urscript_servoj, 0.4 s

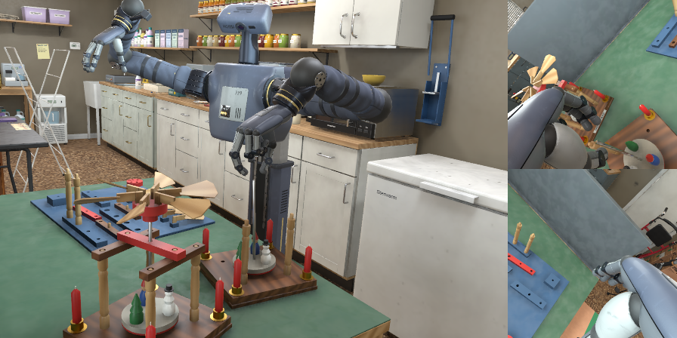R joints 114 56 -69 114 88 -102 57, 461 -228 412, 0 0 -100, 100 0 0, 96, tips 15 -12 123, 21 106 124, 4 106 125, -13 107 122, -28 104 102. L joints 93 77 -79 82 100 -67 -22, 561 483 247, 4 3 -100, -90 43 -2, 30, tips 15 -24 124, 24 -69 125, 7 -69 126, -10 -40 66, -22 -39 60. Torso joints 697. Base. Camera 1236 1057 466, -74 -63 -24, -66 75 5
servoj([1.9909, 0.9717, -1.2046, 1.9963, 1.5286, -1.7865, 0.9977]) # right
rq_move(0) # right
set_thumb([0.015, -0.012, 0.123]) # right
set_index([0.021, 0.106, 0.124]) # right
set_middle([0.004, 0.106, 0.125]) # right
set_ring([-0.013, 0.107, 0.122]) # right
set_little([-0.028, 0.104, 0.102]) # right
servoj([1.6239, 1.3418, -1.3781, 1.4311, 1.7485, -1.1738, -0.3872]) # left
rq_move(174) # left
set_thumb([0.015, -0.024, 0.124]) # left
set_index([0.024, -0.069, 0.125]) # left
set_middle([0.007, -0.069, 0.126]) # left
set_ring([-0.010, -0.040, 0.066]) # left
set_little([-0.022, -0.039, 0.060]) # left
set_torso([0.697])
set_base([0.000, 0.000, 0.0000])

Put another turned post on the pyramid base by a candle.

servoj([1.9926, 0.9711, -1.2033, 1.9945, 1.5301, -1.7878, 0.9967]) # right
servoj([1.5569, 1.1662, -1.3840, 1.4449, 1.8494, -1.1480, -0.5478]) # left
rq_move(170) # left
set_index([0.024, -0.070, 0.125]) # left
set_middle([0.007, -0.070, 0.126]) # left
set_little([-0.021, -0.039, 0.060]) # left
set_base([0.000, 0.000, 0.0001])
